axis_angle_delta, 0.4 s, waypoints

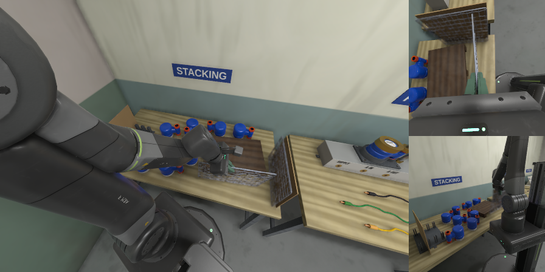R -54 -333 256, -41 -36 -84, -47 87 -14, 4. Base. Head -53 49. Camera -124 -63 751, 39 -52 -76, -80 -60 0

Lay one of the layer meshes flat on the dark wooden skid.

position: -0.5 -3.1 2.2; rotation: -0.66 -0.74 0.13 17.3; gripper: 0.0
base: 0.0 0.0 0.0
